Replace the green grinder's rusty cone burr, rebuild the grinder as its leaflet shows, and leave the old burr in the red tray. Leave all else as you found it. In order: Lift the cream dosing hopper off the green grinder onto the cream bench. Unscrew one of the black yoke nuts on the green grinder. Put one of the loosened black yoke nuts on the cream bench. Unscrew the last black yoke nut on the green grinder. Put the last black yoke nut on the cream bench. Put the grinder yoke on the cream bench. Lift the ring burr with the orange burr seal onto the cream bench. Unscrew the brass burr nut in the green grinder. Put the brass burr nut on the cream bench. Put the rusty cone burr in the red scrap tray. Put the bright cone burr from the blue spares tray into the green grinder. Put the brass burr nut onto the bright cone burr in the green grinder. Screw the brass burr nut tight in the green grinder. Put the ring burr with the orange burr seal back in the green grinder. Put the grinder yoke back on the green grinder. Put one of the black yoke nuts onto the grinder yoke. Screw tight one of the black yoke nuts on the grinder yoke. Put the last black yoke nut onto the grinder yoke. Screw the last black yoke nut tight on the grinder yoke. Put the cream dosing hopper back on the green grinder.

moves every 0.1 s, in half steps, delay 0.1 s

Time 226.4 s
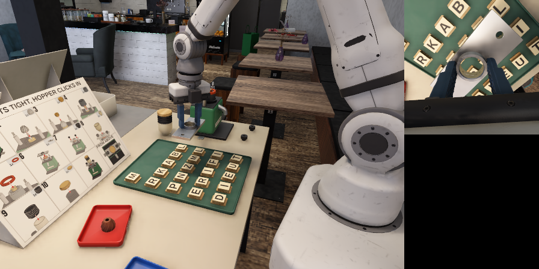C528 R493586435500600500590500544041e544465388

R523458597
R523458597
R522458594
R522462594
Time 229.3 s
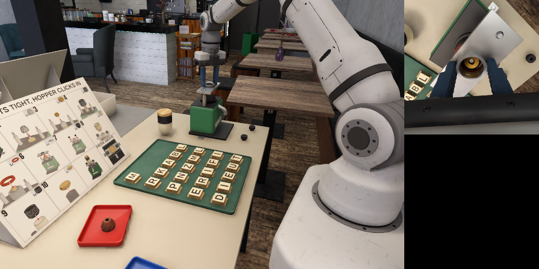C528 R508579503500600500590500544041e546488424

R500508500
R500510500
R500510500
R501510498
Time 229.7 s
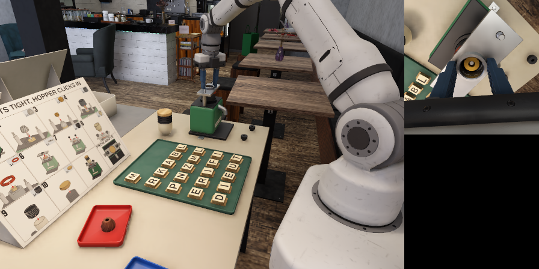C528 R508581503499600500590500543041e546489424

R500498500
hold
hold
hold
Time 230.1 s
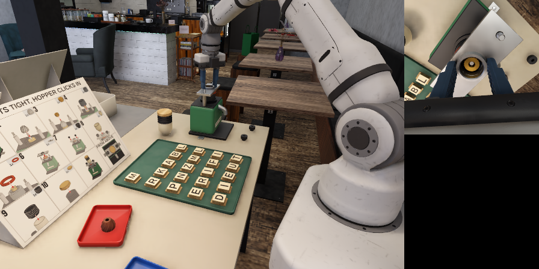C528 R508581503500600500590500544041e546489424

hold
hold
R501500498500500500517
hold
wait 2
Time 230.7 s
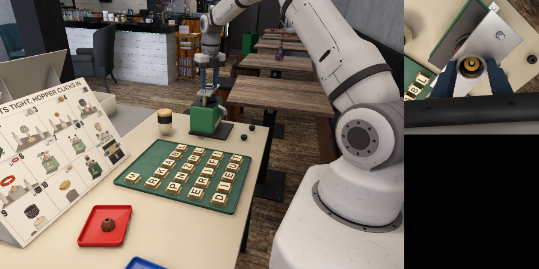C528 R508581503500600500590500543047e546489424

hold
hold
R502496501
R506482496
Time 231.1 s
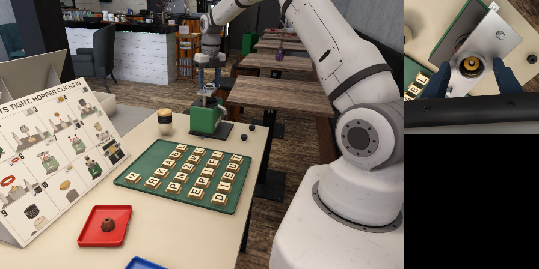C528 R508581503500600500590500544058e546489424

R516468490
R541470473
R569486457500500500484
R579512449
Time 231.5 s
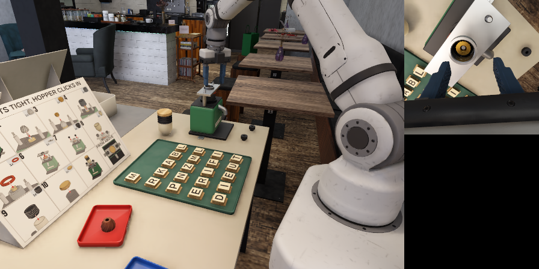C528 R517576498500600500590500544058e551481419

R577538450
R564566457
R554584466
R548594469
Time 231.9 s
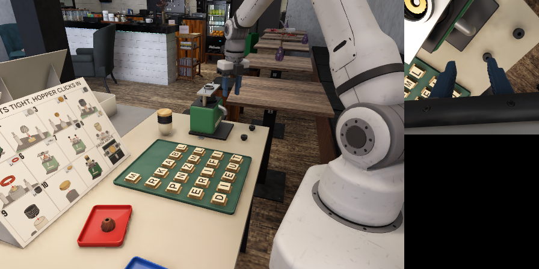C528 R531589488499600500590500544042e557476416

R547594471
R545588470
R541582473
R532562480
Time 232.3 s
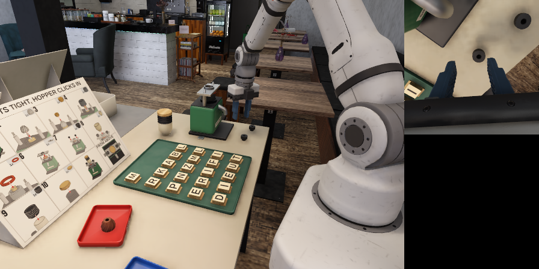C528 R541608482500600500590500544042e559481422

R521540488
R510518494
R504506497
hold
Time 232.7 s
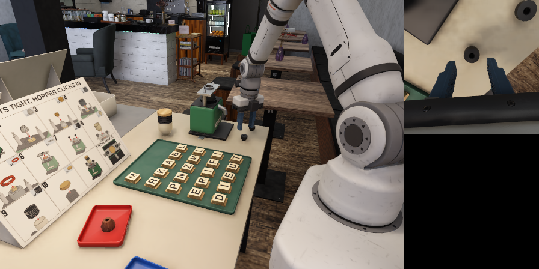C528 R544614480500600500590500544042e560482424

hold
R500512500
R500526500
R500538500
R500542500
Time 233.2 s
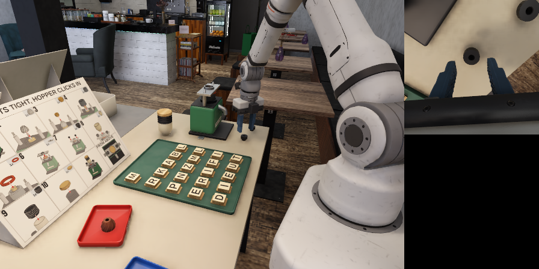C528 R544618480500600500590500544042e559485426

R500540500
R499530502
R500514500
hold
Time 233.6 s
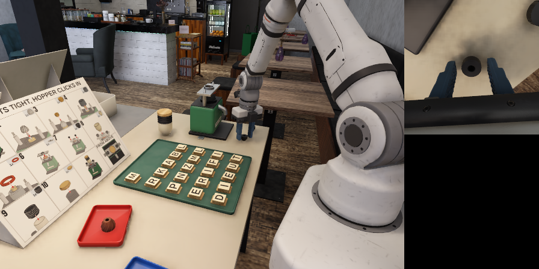C528 R544625480500600500590500544042e558489430

R500500500
R500500500500500500472
hold
hold
hold
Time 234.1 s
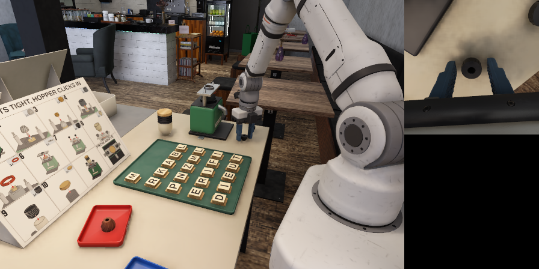C528 R544625480500600500590500544038e558489430

hold
hold
hold
hold
R500484500
